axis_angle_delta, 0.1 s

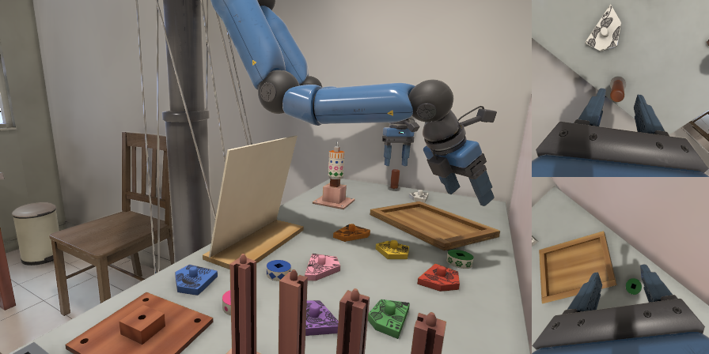R 649 -329 148, 49 30 -82, 50 -86 -1, 69. L 588 188 103, 1 -3 -100, -98 -21 0, 52. Base. Camera 380 -1071 346, -20 95 -24, 98 21 0

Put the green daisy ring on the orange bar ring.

right position: -0.3 -1.7 -4.8; rotation: -0.06 0.00 -1.00 9.0
left position: 0.0 0.0 0.0
base: 0.0 0.0 0.0
